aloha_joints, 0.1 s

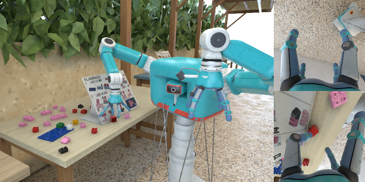R joints 113 59 -117 126 96 -53 -7, 374 -204 57, 0 0 -100, 5 100 0, 52, tips 0 -33 124, 96 0 109, 0 33 123, -96 0 109. L joints 65 87 -29 103 -76 115 -53, 403 432 274, 0 0 -100, 0 -100 0, 126, tips 0 73 123, 73 0 123, 0 -73 123, -73 0 123. Torso joints 323. Base. Camera 935 801 482, -56 -79 -24, -82 58 1
[1.139, 1.527, -0.504, 1.800, -1.324, 2.012, -0.932, 1.00, 0.000, 0.073, 0.123, 0.073, 0.000, 0.123, 0.000, -0.073, 0.123, -0.073, 0.000, 0.123, 1.973, 1.022, -2.050, 2.191, 1.672, -0.928, -0.121, 0.42, 0.000, -0.033, 0.124, 0.096, 0.000, 0.109, 0.000, 0.033, 0.123, -0.096, 0.000, 0.109, 0.323, 0.000, 0.000, 0.000]

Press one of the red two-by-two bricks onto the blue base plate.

[1.140, 1.526, -0.504, 1.800, -1.324, 2.012, -0.932, 1.00, 0.000, 0.073, 0.123, 0.073, 0.000, 0.123, 0.000, -0.073, 0.123, -0.073, 0.000, 0.123, 1.965, 0.991, -2.041, 2.180, 1.667, -0.924, -0.099, 0.61, 0.000, -0.045, 0.123, 0.096, 0.000, 0.109, 0.000, 0.045, 0.123, -0.096, 0.000, 0.109, 0.323, 0.000, 0.000, 0.000]
